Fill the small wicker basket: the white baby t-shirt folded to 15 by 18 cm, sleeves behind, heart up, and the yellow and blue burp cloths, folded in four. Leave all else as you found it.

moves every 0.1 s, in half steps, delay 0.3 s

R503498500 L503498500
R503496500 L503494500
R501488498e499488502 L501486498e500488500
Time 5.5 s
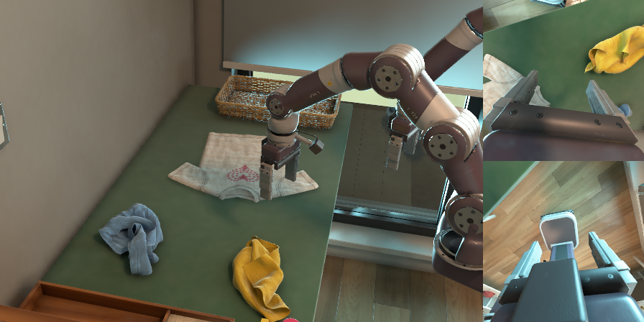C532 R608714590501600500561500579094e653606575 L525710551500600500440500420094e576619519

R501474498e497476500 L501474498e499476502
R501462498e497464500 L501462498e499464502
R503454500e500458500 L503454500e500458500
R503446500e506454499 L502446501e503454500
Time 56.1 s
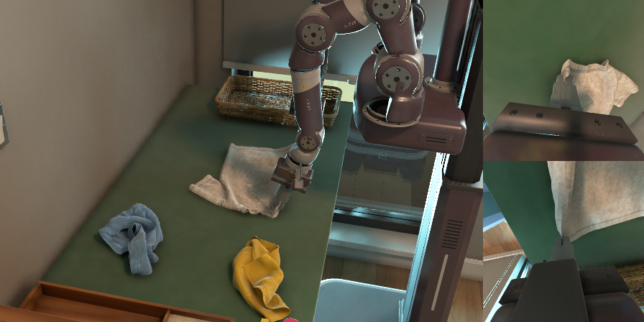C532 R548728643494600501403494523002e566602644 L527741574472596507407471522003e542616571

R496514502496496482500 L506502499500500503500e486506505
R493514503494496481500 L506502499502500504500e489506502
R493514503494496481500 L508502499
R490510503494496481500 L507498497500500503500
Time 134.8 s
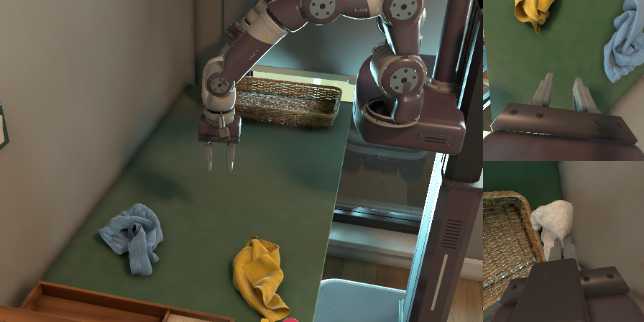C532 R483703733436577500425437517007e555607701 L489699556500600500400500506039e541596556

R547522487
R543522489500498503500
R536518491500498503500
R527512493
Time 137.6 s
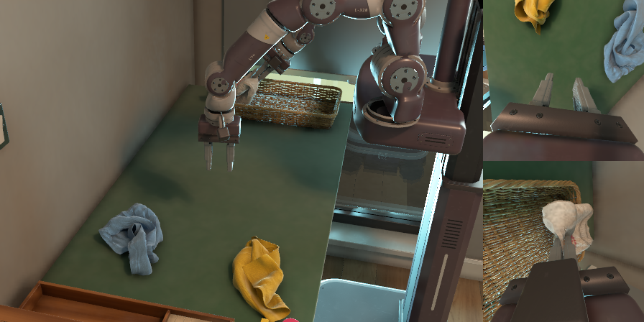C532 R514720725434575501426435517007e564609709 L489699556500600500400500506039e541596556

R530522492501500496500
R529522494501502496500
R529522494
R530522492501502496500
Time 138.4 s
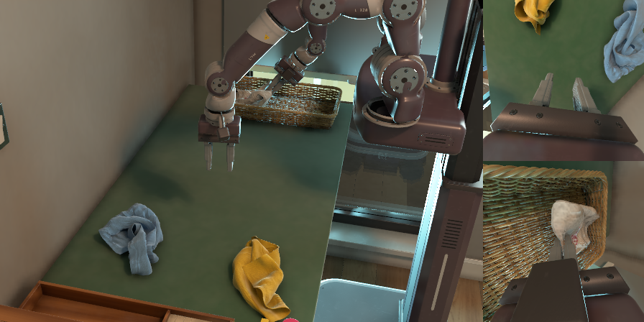C532 R526730723438578503424438518007e568615712 L489699556500600500400500506039e541596556

R525518493
R516512495501502498500
R510504497
R504500498
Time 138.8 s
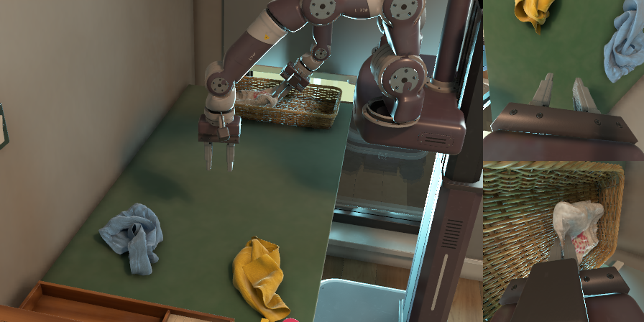C532 R532735722440580503422440519007e570619714 L489699556500600500400500506039e541596556

hold
hold
hold
R501498498500498500523
hold
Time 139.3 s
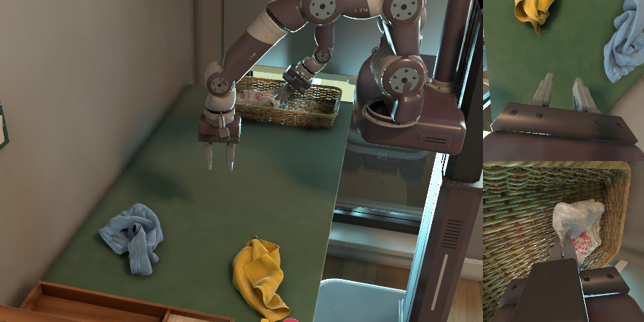C532 R533737721440580504422440519007e571621715 L488699556500600500400500506039e541596556

R503498500500500500500
hold
hold
hold
hold
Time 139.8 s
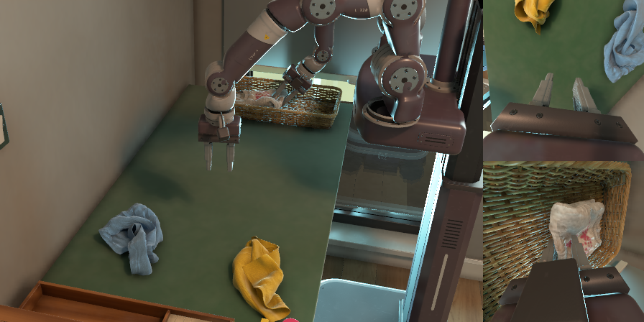C532 R534737721440580504422441519030e571621715 L489699556500600500400500506039e541596556

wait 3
R511484498
R521472498
R530460497500502500500
R531456495501506498503
R528458496501516496500
R520464497499528492500
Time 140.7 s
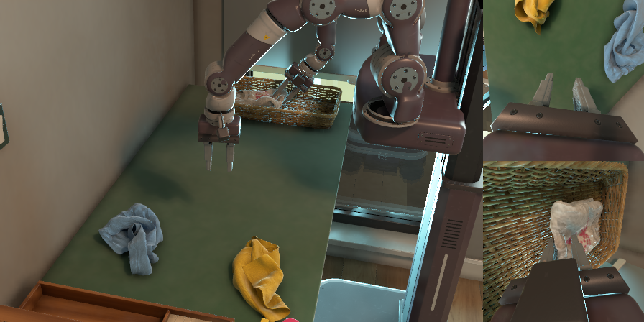C532 R536734721440580504422441519030e573618715 L488699556500600500400500506039e541596556

R516470495499532492500
R516474495499534492503
R515476493499534492500
R514476495500536490500
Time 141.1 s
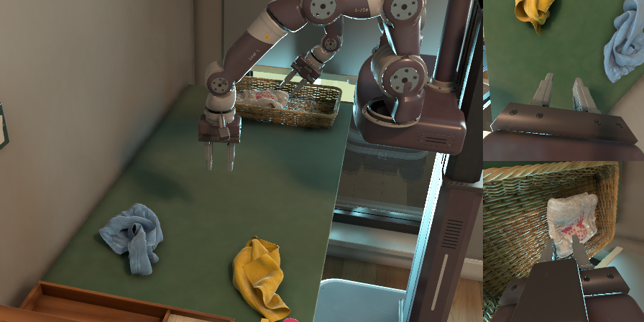C532 R541725721444582511423443528033e575608713 L489699556500600500400500506039e541596556

R512476494500534490500
R510478493499532492500
R506486495501520496500
R501494498501506498503
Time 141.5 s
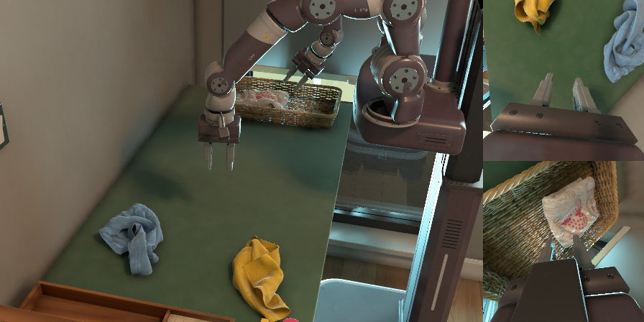C532 R544720720454585524429448548036e571601706 L489699556500600500400500506039e541596556

R500498500
R500498500500500500504
R504492498500510497500
R505482496499524494500
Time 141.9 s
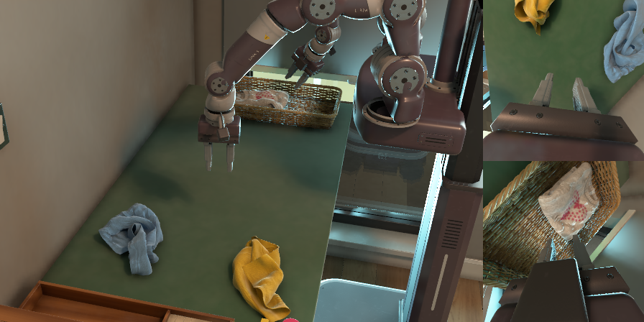C532 R545717719461587530435451558036e568597701 L488700556500600500400500506039e541596556

R504474491494532495500
R501472488485532497500
R498472489482530497500
R496472492481530499500
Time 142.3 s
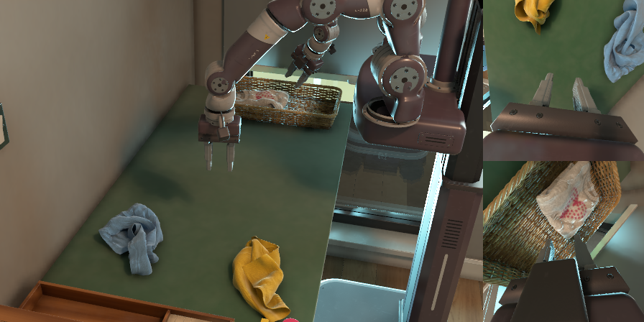C532 R546716719466588533439453563040e567595698 L489699556500600500400500506039e541596556

R494472491480528500500
R494474491478528499500
R491474491480530498500
R491474491481530499500
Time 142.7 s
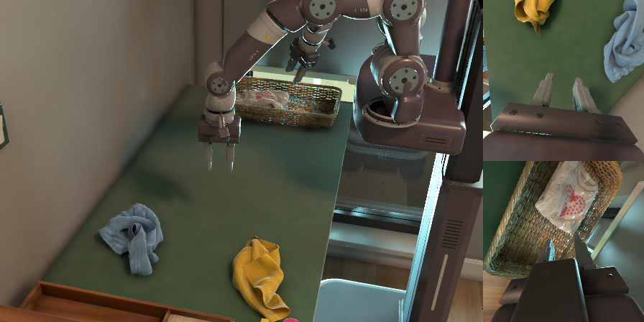C532 R545710717475592529455462581040e567588692 L489699556500600500400500506039e541596556

R493478493484526498500
R495484494485520497500
R493486490488518496500
R495484494489520495500
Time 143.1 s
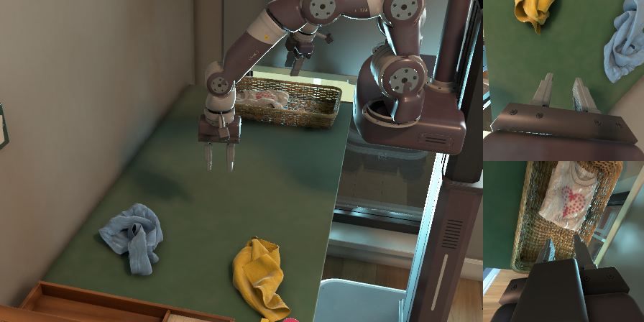C532 R543705715481596521472474592040e569582689 L489699556500600500400500506039e541596556

R496484495488524489500
R495482494485528487500
R494482491484530488500
R494484491485526489500
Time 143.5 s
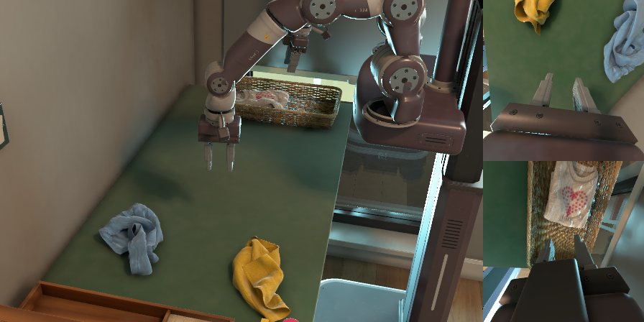C532 R542701713486598513489486598040e569580688 L488699556500600500400500506039e541596556

R495488494487520491500
R496490495491512496500
R500494497496506499500
R501498498
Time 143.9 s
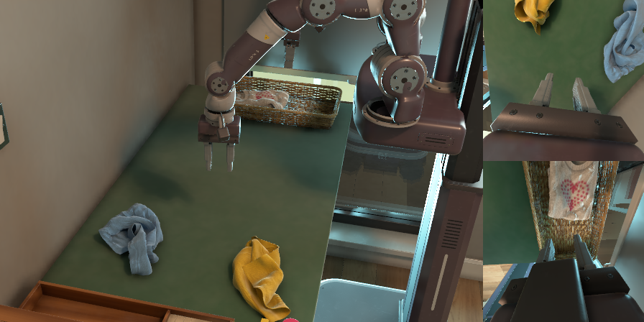C532 R540698712498600504508496600040e567579687 L488699556500600500400500506039e541596556

hold
hold
hold
hold
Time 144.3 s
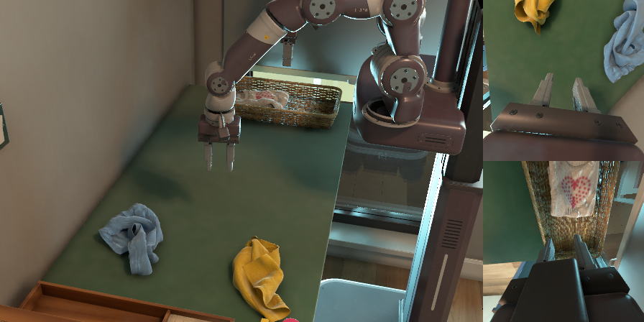C532 R539697711500600500515500599040e567579687 L489699556500600500400500506039e541596556

R502500501
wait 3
R496510505500500500504
R492524511500500500511
R487536515500502500500
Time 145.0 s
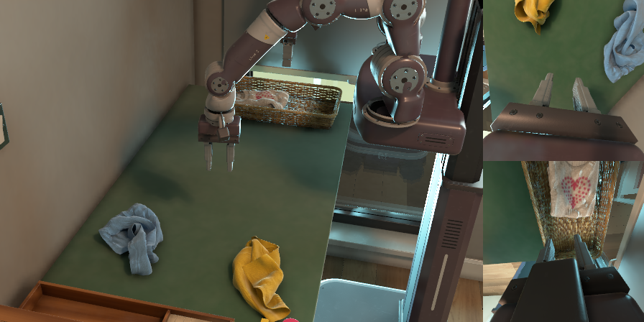C532 R539697712500600500514500599040e567580688 L488699556500600500400500506039e541596556

R484544518500502500508
R484546518502502501500
R485546517502502501507
R487548515
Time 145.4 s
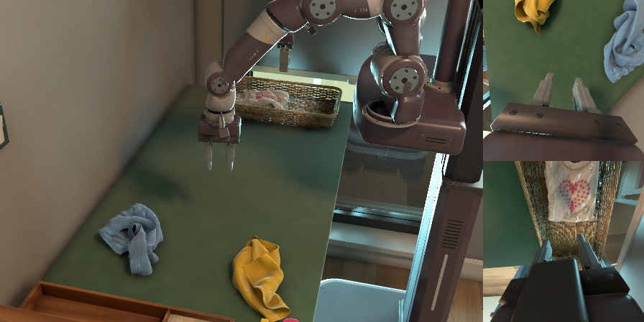C532 R537703714500600499515501599059e564584690 L488699556500600500400500506039e541596556

R488550513502502501504
R489552512502504501500
R490552510
R491552509
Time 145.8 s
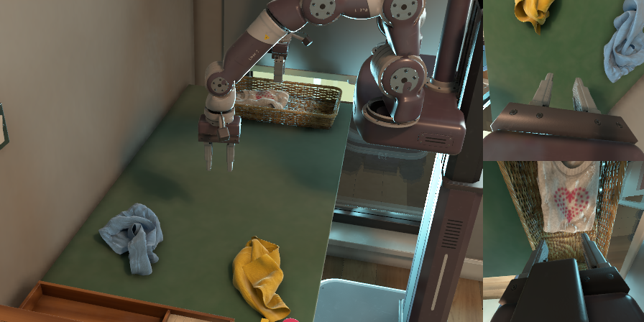C532 R534714718500600499516500599070e559594695 L489699556500600500400500506039e541596556

R493550507
R496552505
R499550502
R501542498
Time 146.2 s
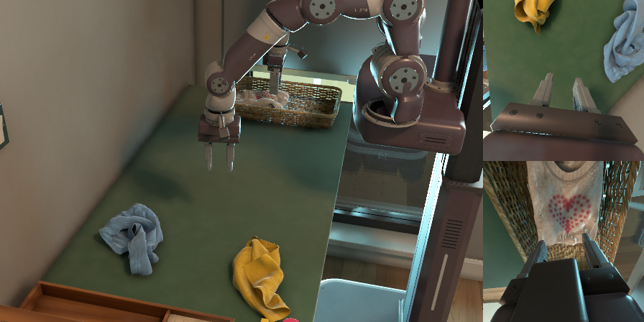C532 R531726720500600500518500598070e555605699 L488699556500600500400500506039e541596556

R501528498
R501514498
hold
hold
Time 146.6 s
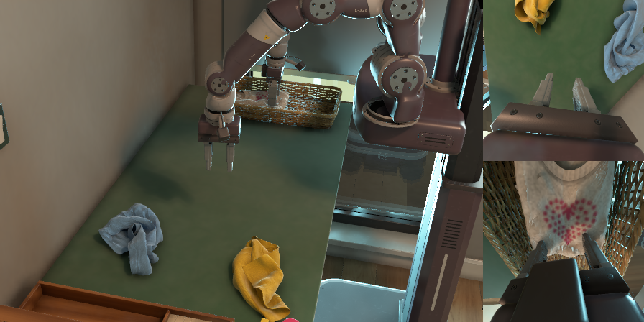C532 R531736721500600500518500598070e553614701 L488699556500600500400500506039e541596556

hold
hold
hold
R500496500
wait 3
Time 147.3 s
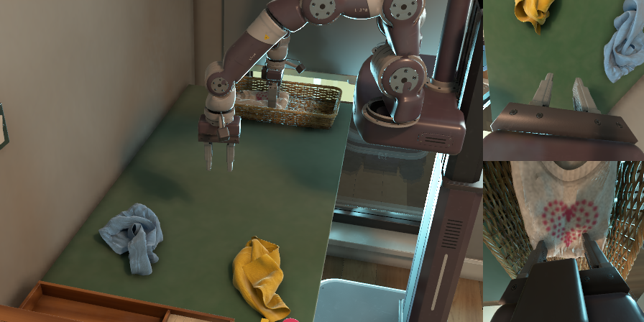C532 R531737721500600500518500598070e552616701 L488699556500600500400500506039e541596556

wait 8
R501502498
R501504498
hold
hold
hold
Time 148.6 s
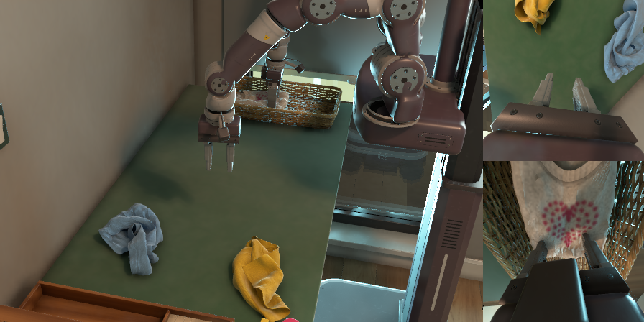C532 R531738721500600500518500598070e552616701 L489699556500600500400500506039e541596556

R503502500
R503504500
hold
hold
hold
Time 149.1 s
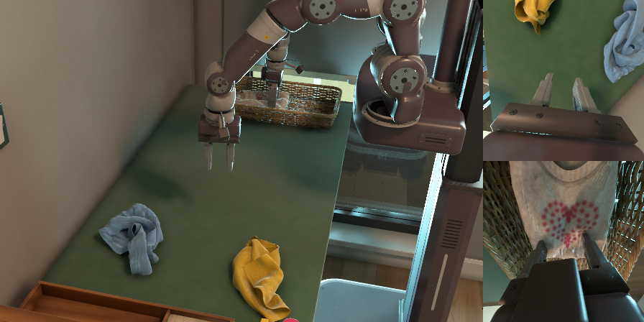C532 R531738721500600500518500598070e552617701 L489699556500600500400500506039e541596556

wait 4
R501502498
R501504498
hold
hold
hold
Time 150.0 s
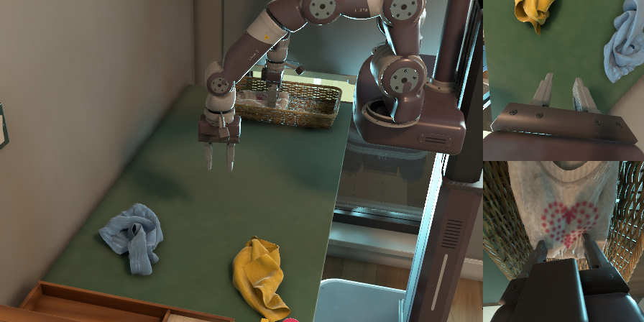C532 R531739721500600500518500598070e552617701 L489699556500600500400500506039e541596556

hold
R500500500500500500509
hold
hold
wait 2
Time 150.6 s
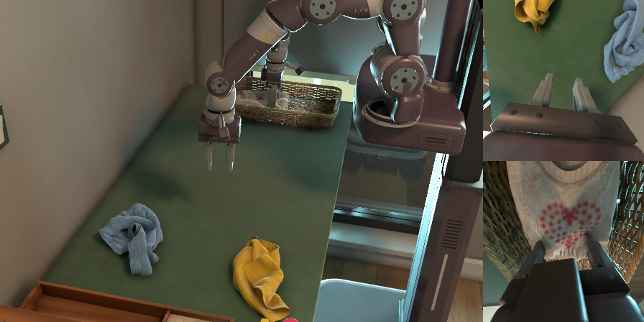C532 R530740721500600500518500598079e552618701 L489699556500600500400500506039e541596556

R503498500
hold
hold
R501498498
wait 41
R501498498500500500507
hold
hold
hold
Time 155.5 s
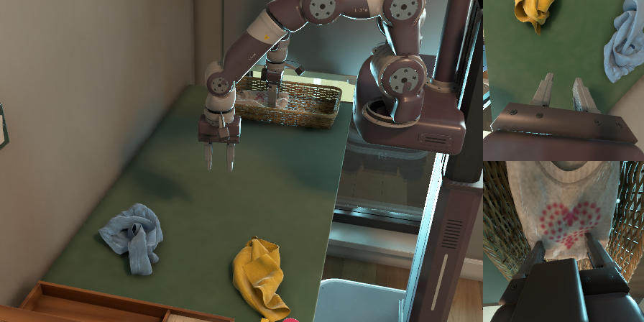C532 R531739721500600500518500598079e552618701 L488699556500600500400500506039e541596556

R503500500500500500508
hold
hold
R501498498
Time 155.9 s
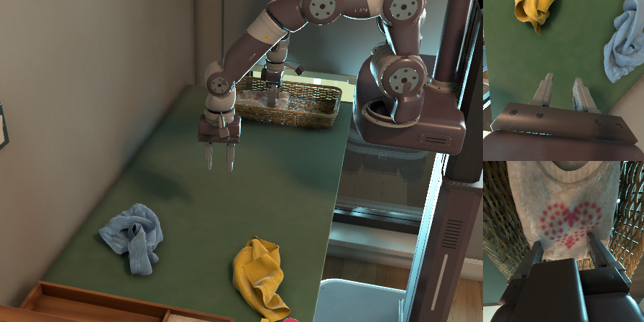C532 R531739721500600500518500598094e552618701 L488699556500600500400500506039e541596556

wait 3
R501484498
R501468498
R503452500
R504444498
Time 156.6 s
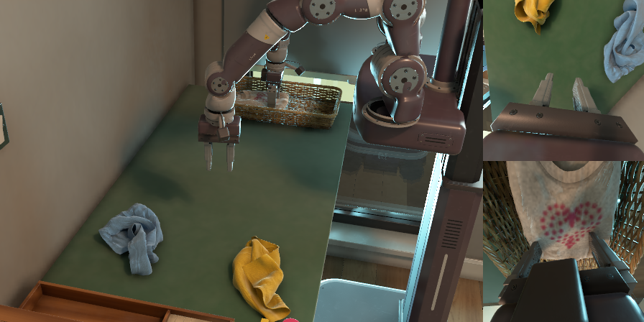C532 R531739721500600500518500598094e552618701 L488699556500600500400500506039e541596556

R505440496
R506440495
R507440493500498500500
R509440491
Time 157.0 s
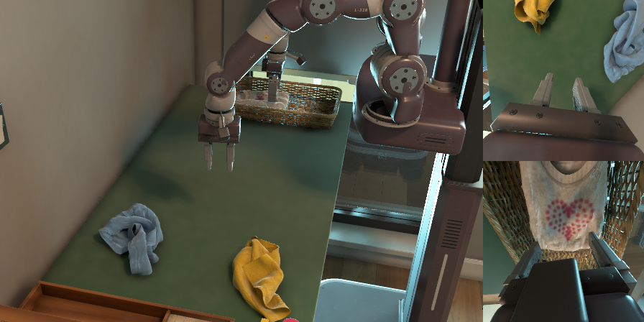C532 R531729721500600500518500598094e554610700 L489699556500600500400500506039e541596556

R511442488498498499500
R515442486498496499500
R517444483
R516446482500498500500
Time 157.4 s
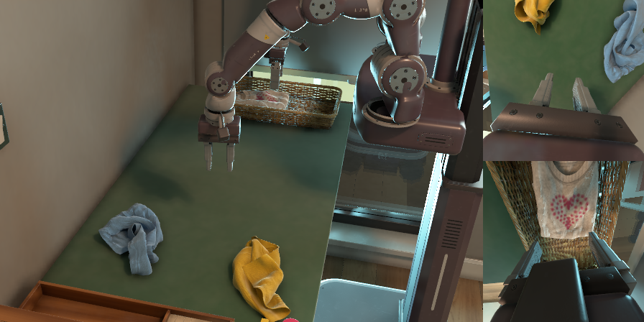C532 R532716719500600500517500599094e557599697 L488699556500600500400500506039e541596556

R515456483
R511468488
R506484495
hold
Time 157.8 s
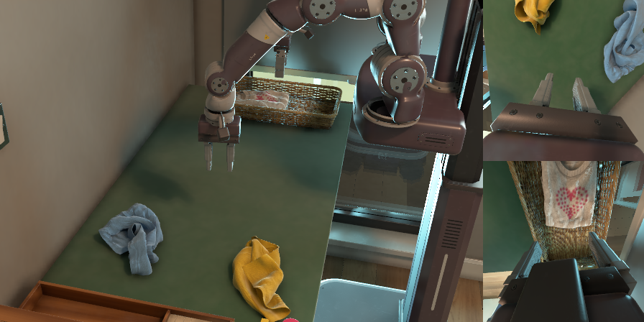C532 R535705716500600500515500599094e562588692 L489699556500600500400500506039e541596556

hold
hold
hold
B500504500
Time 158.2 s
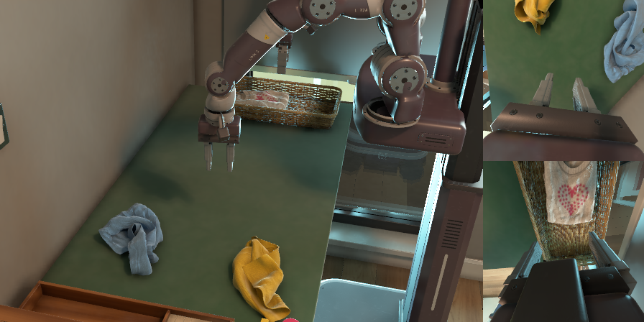C532 R536702715500600500515500599094e564585690 L488699556500600500400500506039e541596556

B499515500
B498530500
B498543500
B498553501
B497557501
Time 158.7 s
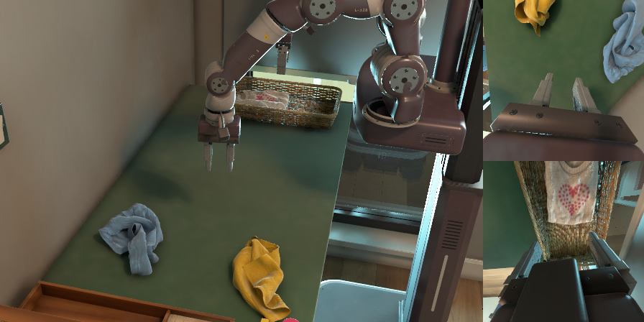C532 R536703714500600499515501599094e563585688 L488699555500600500400500506039e540596554

B497556500
B497549500
B498537500
B499522500
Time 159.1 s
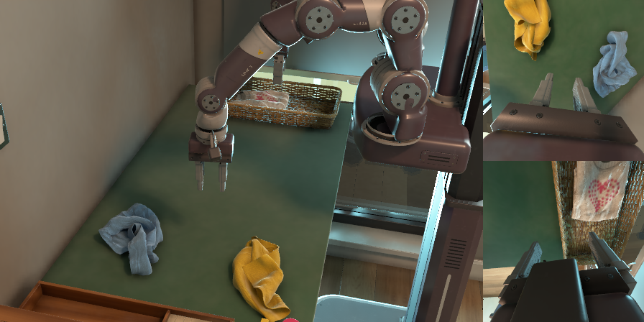C532 R531702691500600500514500599094e559585667 L484700532500600501400500506039e536596533

hold
hold
hold
hold
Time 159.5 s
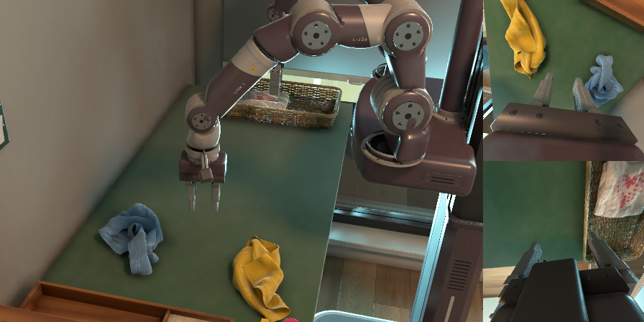C532 R529701674500600500515499599094e556585651 L481700515500600501400500506039e533596517

hold
hold
hold
hold
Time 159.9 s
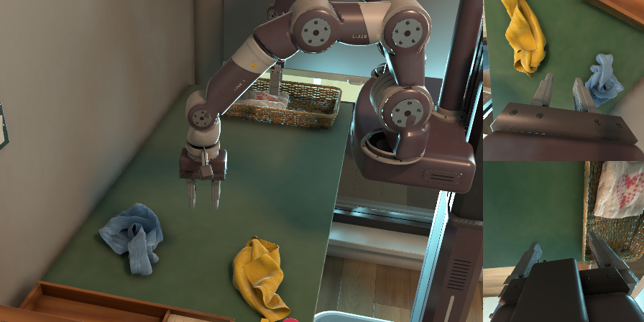C532 R529702676500600500515500599094e556585651 L481699517500600500400500506039e533596517

hold
hold
R495498476500490500497 L511504491
R488498452500480500491 L522508484500502500500
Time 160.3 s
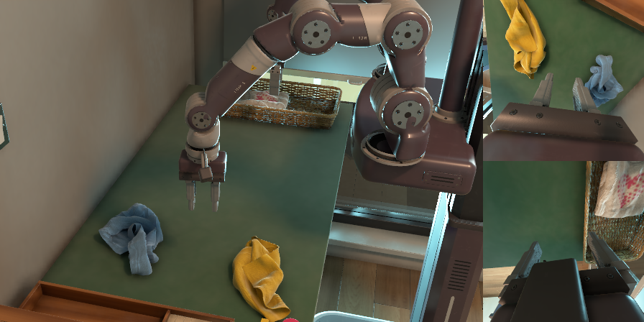C532 R529702675500600500515500599094e556585651 L481700516500600500400500506039e533596517

R482498430500472500500 L531512478500504500500
R480498416500466500494 L535514476500506500500
R476498411500464500500 L538516475500506500500
R477500409500464500494 L536516474500504500500
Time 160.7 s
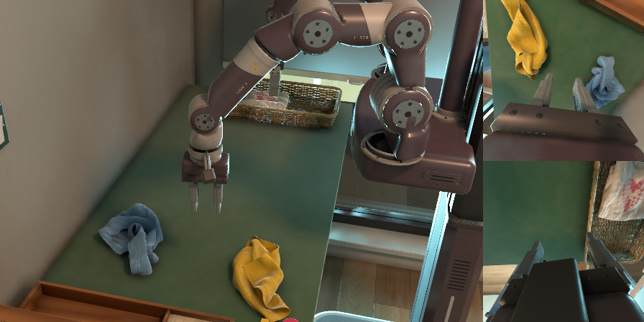C532 R528702672500600500510500600085e555584648 L483700515500600500400500506039e534596516

R477500409499462502500 L535516476500504500500
R479500410499460502494 L534514477500506500497
R479500410497460500500 L534512480500506500500
R479500410497460500494 L531512481500504500500
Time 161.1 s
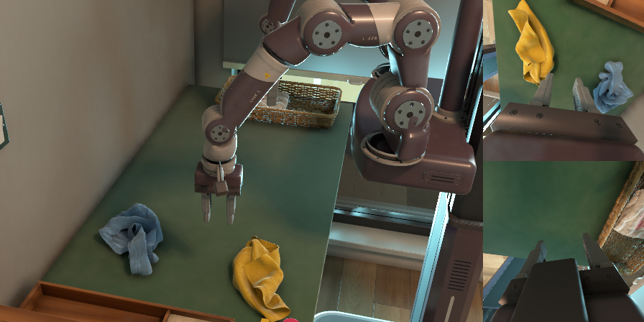C532 R522702653500600501482499598073e550582637 L490704510500600500401500510039e537596514

R480500411500462500500 L526510484498504499500
R480500411500462500494 L521508485497506500500
R480502411497460500500 L518506489500506500500
R481502414497462500494 L516504492500504500500
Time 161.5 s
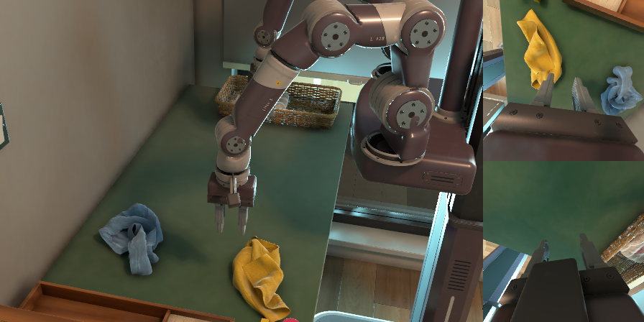C532 R517702633500600500454500589061e546582625 L497707505500600501401500514036e540596511

R482502415499462502500 L511502495500504500500
R482502415499460502497 L507502497500504500500
R485504415497460500500
R488506417498462499497
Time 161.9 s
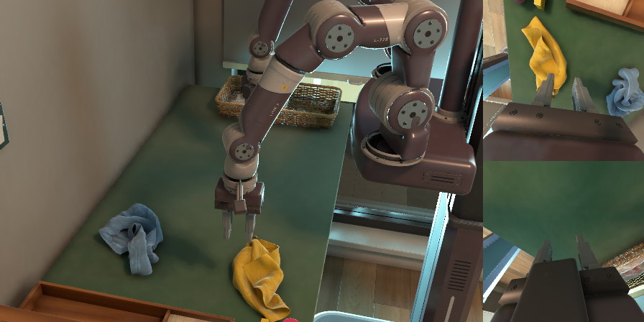C532 R513703615500600501431500572049e544583613 L501709502500600500402500518036e541596510

R493510418500462500500
R497514416499460502497
R500516416497460500500
R504520416497462500500
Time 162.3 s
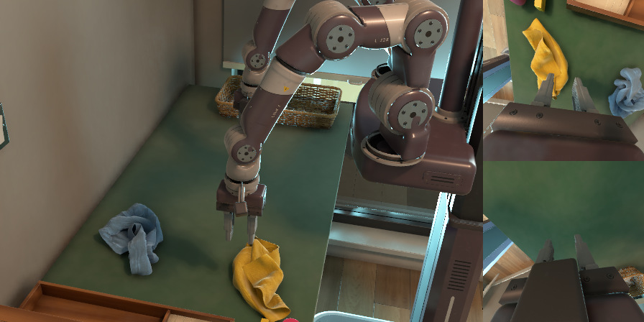C532 R509704597500600501413500550043e542585601 L501710502500600500402500520036e541596510

R507522416499462502500
R508524417499460502494
R510526418498460499500
R513528418498462499500
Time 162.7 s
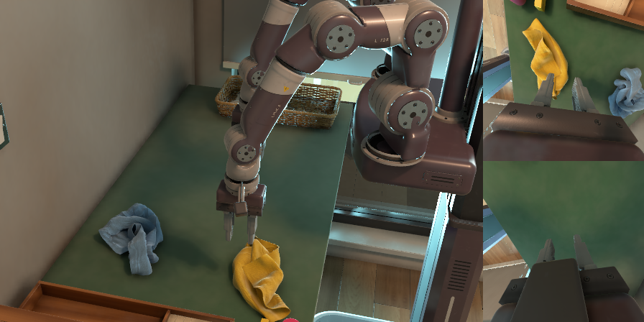C532 R509708579500600500403500523040e541589590 L501710502500600500402500520036e541596510

R514528419499462502500
R516528423499462502496
R514524436497468500500
R511518454497476500500
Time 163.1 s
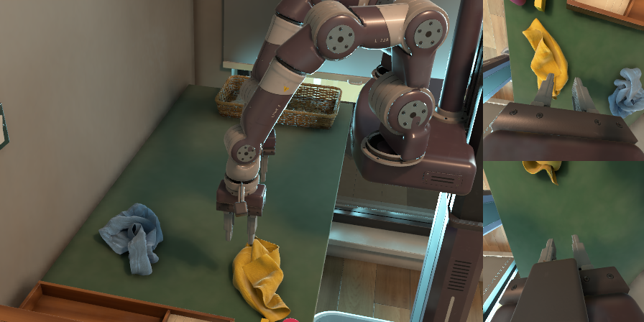C532 R511714561501600501400501494034e542596577 L501710502500600500402500520036e541596510

R506508478
hold
R502498501
R502498501500500500500
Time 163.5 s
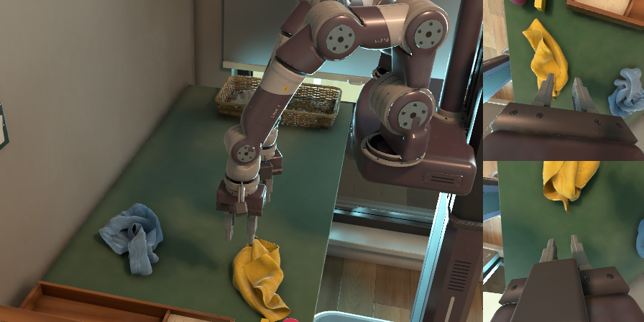C532 R513719548500600500404500471030e544602569 L501710502500600500402500520036e541596510

hold
hold
hold
hold
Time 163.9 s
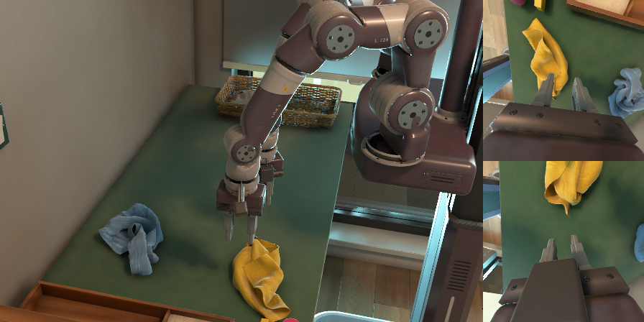C532 R513719547500600500405500470030e544602568 L501710502500600500402500520036e541596510

R503500502
R504500505
hold
R502498501
hold
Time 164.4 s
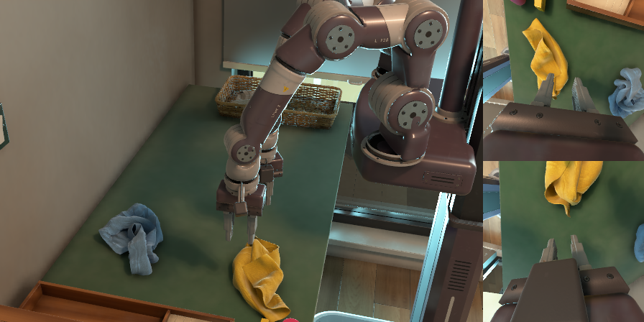C532 R513720547500600500405500470030e544603568 L501710502500600500402500520036e541596510

hold
L508504503500502500497
L515512506500506500500
L521520508499508502500
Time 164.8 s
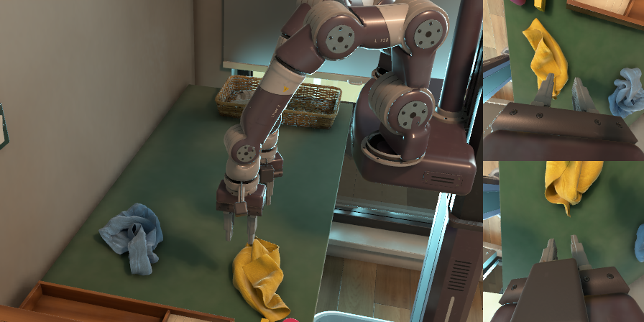C532 R513720547500600500405500470030e544603568 L501710502500600500402500520036e541596510

L523524509499510502497
L525526510500512500500
L526530509500512500500
L521530508500510500500
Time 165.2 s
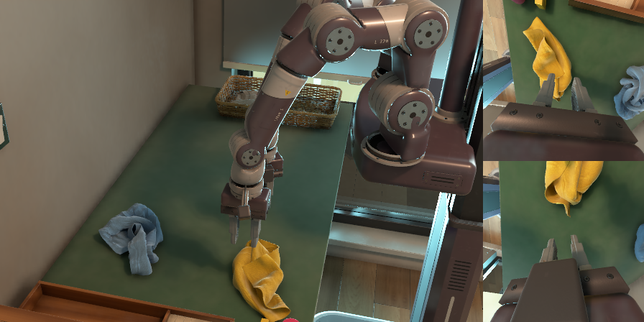C532 R513720547500600500405500470030e544603568 L504713503500600500403500524030e541597510

L517532507500510500496
L514532505500512500500e484520498
L514534505500512500500e478520496
L508534503499508502500e479522495
